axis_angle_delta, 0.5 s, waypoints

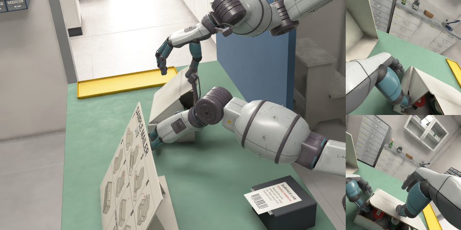R 643 -292 1066, 26 -7 -96, 93 -25 27, 58, tips 22 21 152, 30 99 155, 6 99 154. L 705 -188 916, -6 -79 -61, -93 -18 31, 90, tips 24 -1 153, 30 -111 155, 6 -112 154. Base. Camera 893 1017 1675, -14 -85 -50, -97 22 -9

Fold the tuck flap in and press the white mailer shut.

right position: -1.0 0.3 -4.4; rotation: 0.27 0.96 -0.01 7.7; gripper: 6.5; thumb: -0.1 -0.8 0.1; index: 0.0 0.0 0.0; middle: 0.0 0.0 0.0
left position: 0.1 0.2 -0.8; rotation: 0.21 -0.93 -0.30 0.7; gripper: 7.4; thumb: -1.1 -0.9 0.0; index: 0.0 0.0 0.0; middle: 0.0 0.0 0.0
base: 0.0 0.0 0.0
